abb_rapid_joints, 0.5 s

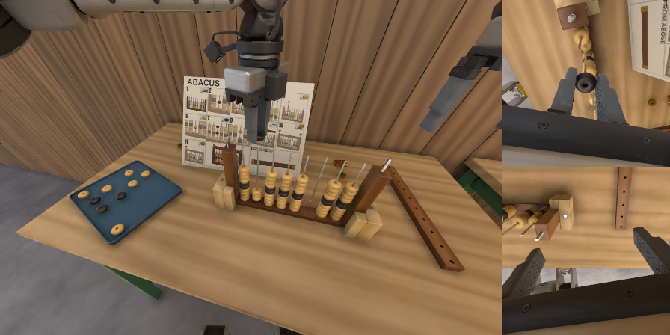R joints 141 64 -111 101 -63 111 -142, 370 -330 286, 0 0 -100, 0 -100 0, 110. L joints 121 10 -101 81 -59 91 -60, 428 -4 231, 0 0 -100, 78 -62 0, 24. Torso joints 320. Base. Head 1 41. Camera 124 2 401, 76 2 -66, 2 -100 0
T_ROB_R: MoveAbsJ [141.2,63.7,-111.2,101.1,-63.3,110.5,-141.8], vmax, fine, tool0;
T_ROB_R: g_MoveTo 110.0;
T_ROB_L: MoveAbsJ [121.4,10.2,-100.6,81.0,-58.9,91.1,-60.3], vmax, fine, tool0;
T_ROB_L: g_MoveTo 24.1;
Set_torso [320.0];
Set_base [0.0,0.0,0.0];
Set_head [1.1,40.9];

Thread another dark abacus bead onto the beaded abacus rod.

T_ROB_L: MoveAbsJ [119.3,10.8,-101.7,83.9,-60.8,88.1,-58.7], vmax, fine, tool0;
T_ROB_L: g_MoveTo 14.3;
Set_base [-0.1,0.0,0.0];
